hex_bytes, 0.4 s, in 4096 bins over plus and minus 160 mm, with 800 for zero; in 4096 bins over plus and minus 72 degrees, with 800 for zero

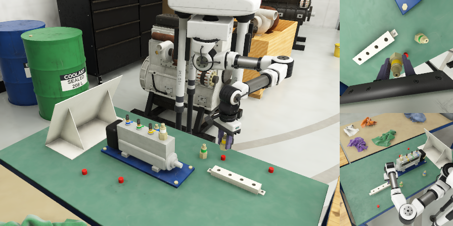R 232 687 981, 0 100 0, -56 0 83, 32. Base. Camera 809, 1 48 87, 100 -1 0

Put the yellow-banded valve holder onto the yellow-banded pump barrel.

B18A9D5C27F7806455FFF800800800
